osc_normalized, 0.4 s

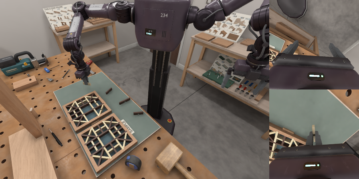R 341 -425 72, 0 0 -100, -99 -12 0, 7. L 329 432 291, 0 0 -100, 0 100 0, 110. Base. Camera 906 192 702, -67 -29 -68, -38 92 -2

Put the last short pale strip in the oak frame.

[0.439, 0.369, 0.000, -0.004, -0.005, 0.451, 1.00, 0.002, 0.002, -0.001, 0.000, 0.000, 0.000, -1.00, 0.000, 0.000, 0.000]
